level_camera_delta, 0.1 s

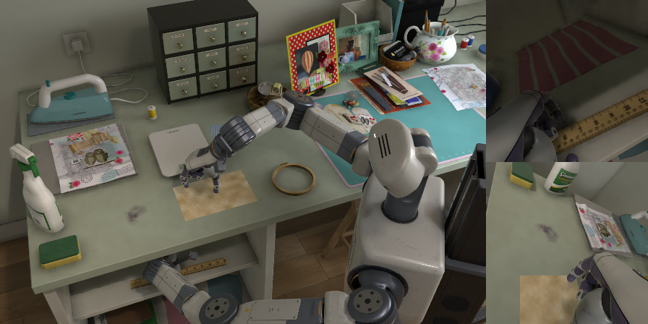R -123 970 970, 0 100 0, -97 0 24, 47, tips 15 4 124, 15 89 125, 6 44 74, -10 41 66, -22 39 60. L -210 1340 949, 27 96 9, 29 0 -96, 30, tips 16 -16 107, 16 -78 108, 6 -44 74, -10 -40 66, -22 -39 59. Base. Camera 1344, 0 67 74, 100 1 0

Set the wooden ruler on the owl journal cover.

R500500500t499500501m500500500r500500500l500500500 L500509501500500500500t500500500i500500500m501500500r500499500l500500500 B500500500
